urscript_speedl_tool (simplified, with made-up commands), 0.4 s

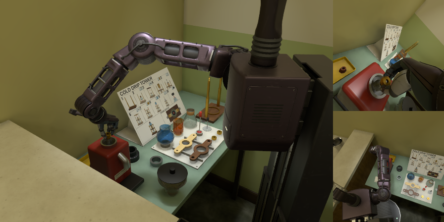R -229 612 882, 0 100 0, 44 0 90, 18, tips 12 23 104, 20 53 106, 5 54 105, -8 36 47, -18 35 42. Base. Camera 860, 0 50 87, 100 0 0

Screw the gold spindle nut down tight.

speedl(in_tool([0.000, 0.001, -0.001, 0.00, 0.00, -0.27]), a=5)
rq_move(155)
set_thumb([-0.002, -0.028, 0.003])
set_index([0.000, 0.033, 0.002])
set_middle([-0.001, 0.025, 0.003])
set_ring([0.000, 0.002, 0.003])
set_little([-0.001, -0.001, 0.005])
set_base([0.000, 0.000, 0.000])
